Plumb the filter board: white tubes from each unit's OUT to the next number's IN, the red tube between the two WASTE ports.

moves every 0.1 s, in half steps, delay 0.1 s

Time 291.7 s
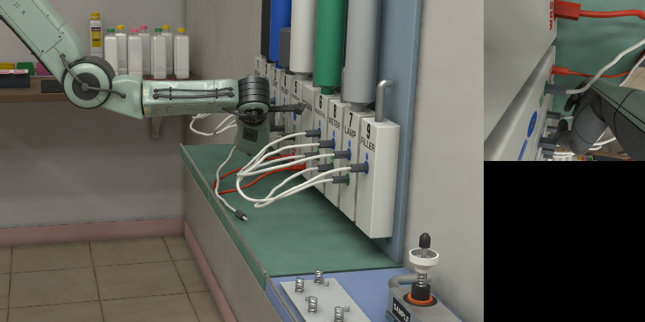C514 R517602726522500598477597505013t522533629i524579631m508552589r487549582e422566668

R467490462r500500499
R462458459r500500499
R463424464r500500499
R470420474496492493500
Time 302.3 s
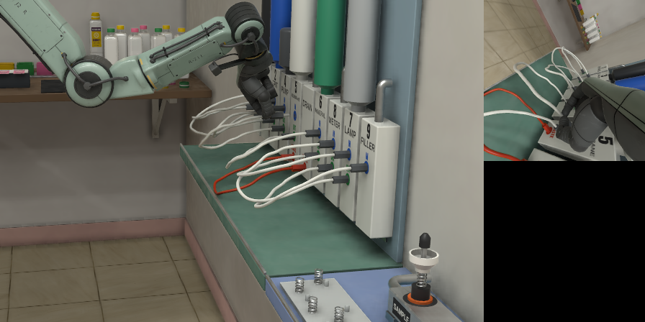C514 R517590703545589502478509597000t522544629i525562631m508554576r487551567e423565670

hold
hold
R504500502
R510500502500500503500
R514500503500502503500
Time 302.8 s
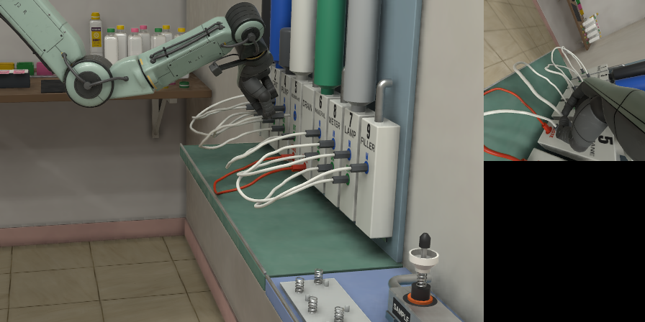C514 R519590703544590502478508597000t522544629i525562631m508554576r487551567e424564670

R517500503
R518500505
R518498505
R521498505
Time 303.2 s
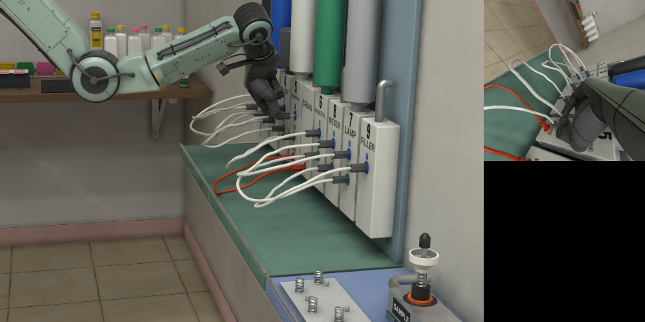C514 R522591704544590502478508597000t523544629i525562631m508554576r487551567e427562670

R525498506500500500500
R529500508
R532500508
R529500508
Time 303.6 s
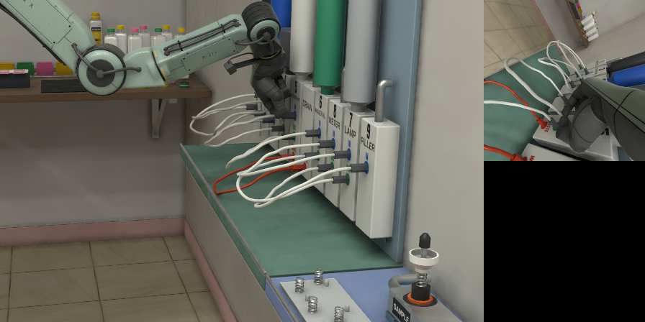C514 R525591705543590502478508597000t523543628i525561630m508554576r487551567e431558671

R527498505
hold
hold
R513498502i501493497
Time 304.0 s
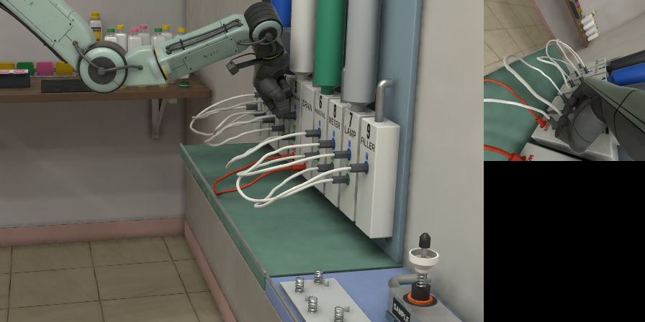C514 R526591705543590502478508597000t525543628i525561630m508554576r487551567e431558671

R500498500t498505498i500498498m500500502r500499502
R500500500t498499499i499507500m500500505r500498506
Rt498495500i498513501m500497510r500496509
Rt498494501i498513501m500499510r500497508
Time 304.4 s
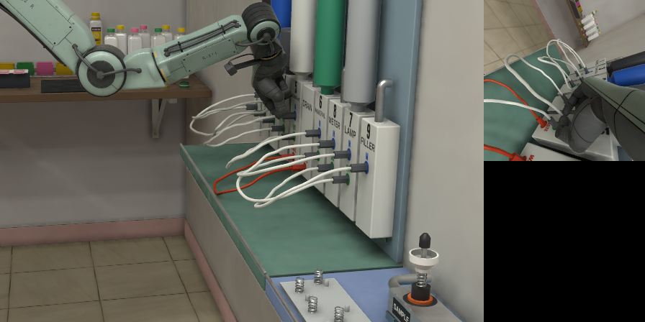C514 R526590705544590502478508597000t523542628i525568630m508553582r487549573e430559671

Rt498494501i499507500r500500507
Rt498495501i500502500m500500503r500500503
Rt498496501m500500502r500501503
Rt498495501i500501500r500501502
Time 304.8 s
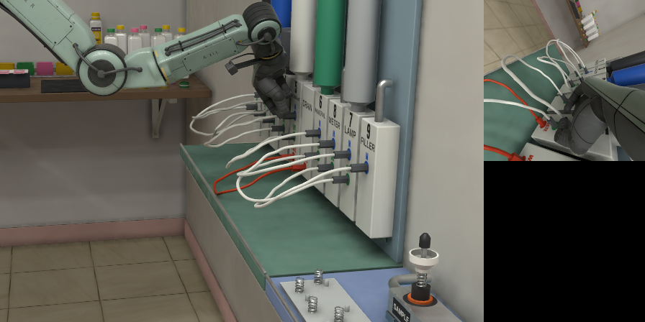C514 R526590705544590502478508597008t522537628i524576631m508552589r487548579e430559671

R500496500t499494501i499505500
R497490500t501493500i499508500r500501501
R490476501
R477458499502500496500
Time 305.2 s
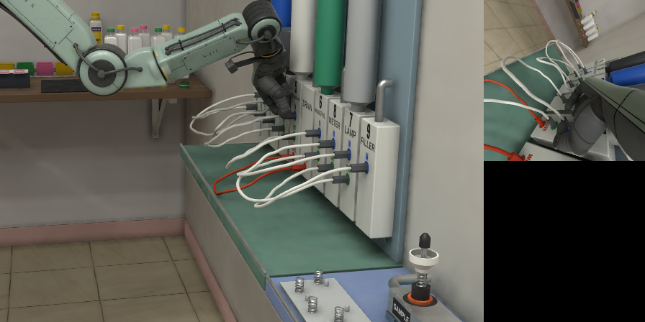C514 R524586705544590502478508597020t522529629i523583631m508552589r487549581e430559671

R458460493502500490500r500500499
R437472485502500487500
R423480482502500487500
R414482479503500486500
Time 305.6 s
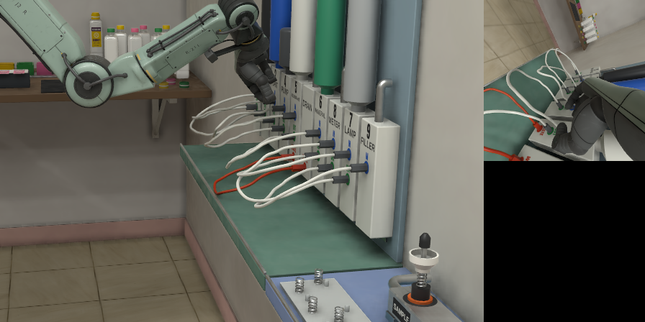C514 R513580703552585503479509597020t522528629i523584631m508552589r487549580e419568669

R407484478503500486500
R403484476503500486500
R396484474505500485500
R393482474505500485500
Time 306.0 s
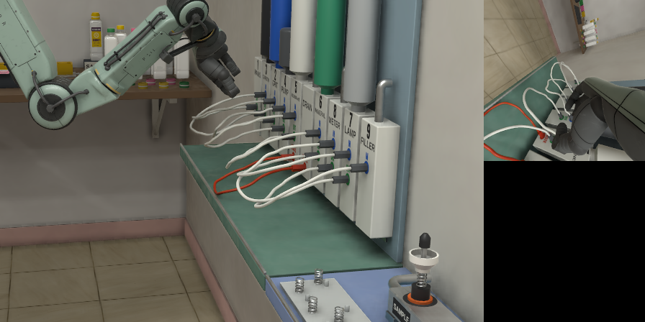C514 R489575697563577506481508598020t522528629i523584631m508552589r487549580e399579666

R393482474503500483500
R411486479503500486500
R434492485502500490500
R459498489500500494500
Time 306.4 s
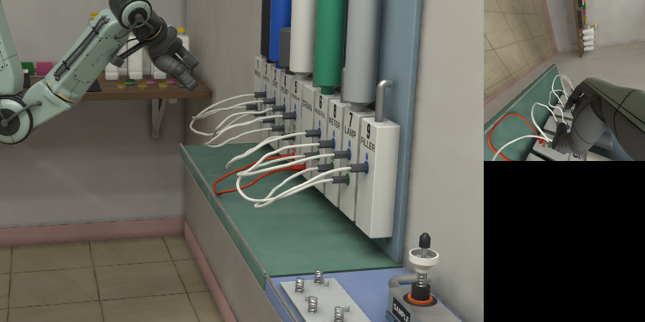C514 R473572693570571508481508598020t523528629i523584631m508552589r487549580e380585665

R479502492
R492502497
hold
hold
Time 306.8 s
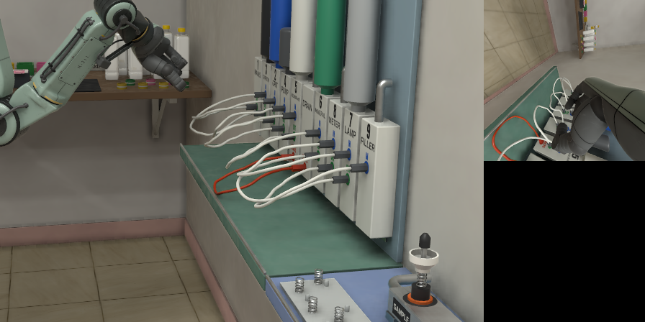C514 R470572693571570508481508598020t523528629i523584631m508552589r487549580e377585665

hold
hold
hold
hold
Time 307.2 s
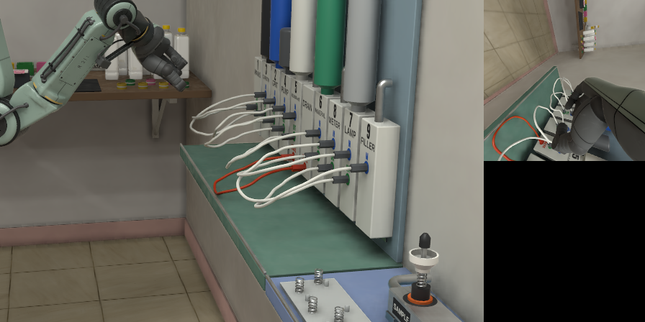C514 R470572693571570508481508598020t523528629i523584631m508552589r487549580e377585665

hold
hold
hold
hold
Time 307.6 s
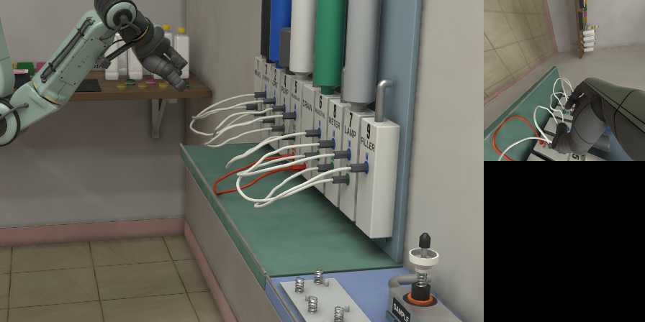C514 R470572693571570508481508598020t523528629i523584631m508552589r487549580e377585665

done
